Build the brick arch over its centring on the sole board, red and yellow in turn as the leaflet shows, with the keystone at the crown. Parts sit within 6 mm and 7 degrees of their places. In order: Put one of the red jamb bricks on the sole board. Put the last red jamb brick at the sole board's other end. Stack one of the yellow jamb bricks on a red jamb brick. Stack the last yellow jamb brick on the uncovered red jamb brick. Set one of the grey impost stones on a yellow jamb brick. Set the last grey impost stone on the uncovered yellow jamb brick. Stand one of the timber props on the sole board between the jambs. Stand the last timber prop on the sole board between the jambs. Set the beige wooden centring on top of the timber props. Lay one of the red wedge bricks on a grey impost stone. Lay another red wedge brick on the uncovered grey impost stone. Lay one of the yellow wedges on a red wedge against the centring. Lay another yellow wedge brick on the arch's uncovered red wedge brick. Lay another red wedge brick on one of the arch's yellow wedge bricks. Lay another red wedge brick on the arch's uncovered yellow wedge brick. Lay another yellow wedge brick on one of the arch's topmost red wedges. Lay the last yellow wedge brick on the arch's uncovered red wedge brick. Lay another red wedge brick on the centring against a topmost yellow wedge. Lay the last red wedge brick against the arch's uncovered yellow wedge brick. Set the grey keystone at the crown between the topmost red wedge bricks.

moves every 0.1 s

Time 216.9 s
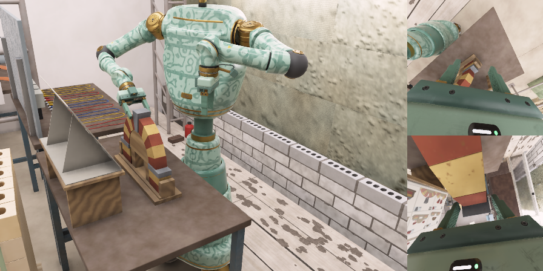C524 R438634588546553429583501555073e380592691 L508612541500600499471499404065e580569545

R491469527
R500465523
R505469517
R505477511
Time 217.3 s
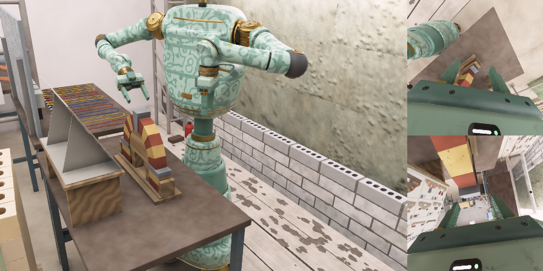C524 R436620598546553429584502555073e377581700 L508612542500600499471499404065e580569545

R504485507
R502491504
R501496502
hold
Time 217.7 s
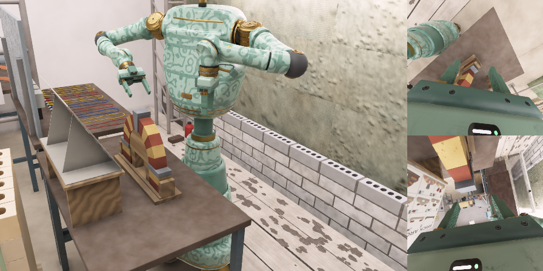C524 R437616600546553429583501555073e376579702 L508612541500600499471499404065e580569545

hold
hold
hold
hold
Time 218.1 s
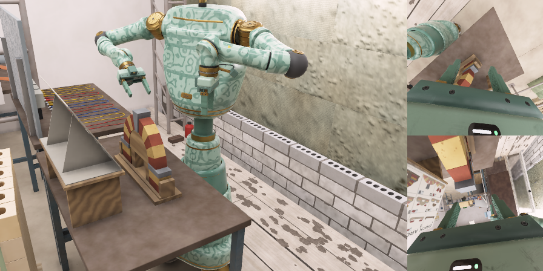C524 R437616600546553429583501555073e376579702 L508612541500600499471499404065e580569545

hold
hold
R500499500
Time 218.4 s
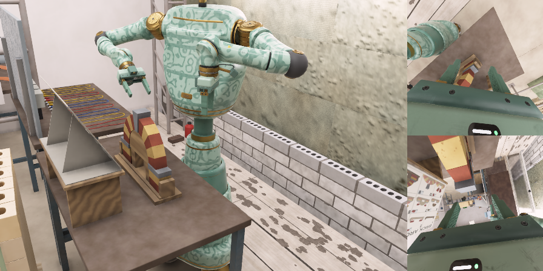C524 R437616600546553429583501555073e376579702 L508612541500600499471499404065e580569545

done
